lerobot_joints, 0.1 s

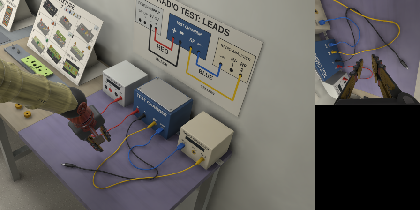R joints -14 -12 37 110 -1 20 -70, 540 130 84, 41 10 -91, -91 10 -40, 29. Torso joints 64. Camera 100 -492 918, 56 50 -66, 72 -69 9
{"j1.pos": -14.4, "j2.pos": -12.0, "j3.pos": 36.7, "j4.pos": 110.4, "j5.pos": -0.9, "j6.pos": 19.6, "j7.pos": -70.4, "grip.pos": 22, "t1.pos": 64.4}

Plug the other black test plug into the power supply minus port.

{"j1.pos": -15.6, "j2.pos": -12.0, "j3.pos": 36.0, "j4.pos": 111.0, "j5.pos": -0.2, "j6.pos": 23.7, "j7.pos": -78.3, "grip.pos": 22, "t1.pos": 64.4}
